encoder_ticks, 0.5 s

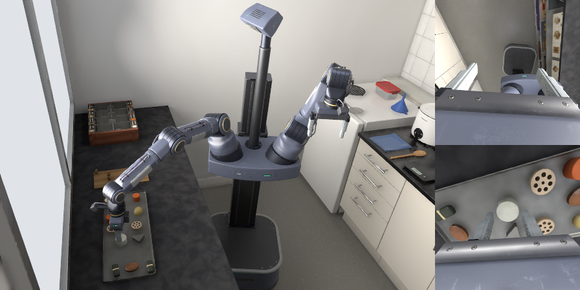R joints 27 67 -32 35 15 70 43, 557 -575 59, 0 0 -100, -100 -10 0, 52. L joints -19 15 3 60 -21 111 15, 428 208 517, 0 0 -100, 0 -100 0, 110. Torso joints 563. Base. Camera 1637 -205 1248, -83 1 -56, -2 100 5
2357,2805,1679,2442,2216,2841,2536,52,1835,2221,2083,2734,1811,3309,2223,110,563,0,0,2048

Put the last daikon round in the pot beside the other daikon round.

2370,2838,1685,2432,2219,2814,2536,52,1835,2221,2083,2735,1811,3309,2223,110,563,0,0,2048
